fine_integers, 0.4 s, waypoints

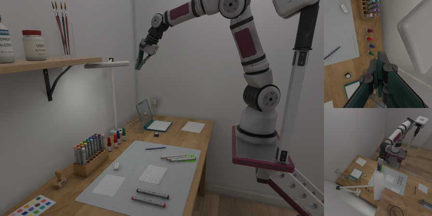R 821 -52 1276, 50 0 -86, 86 -9 50, 0. Camera 361 958 1384, 30 -91 -29, -95 -31 0
82106,-5152,127593,20188,18429,5397,0

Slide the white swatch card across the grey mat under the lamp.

76875,-2777,119807,22822,18453,6206,1500
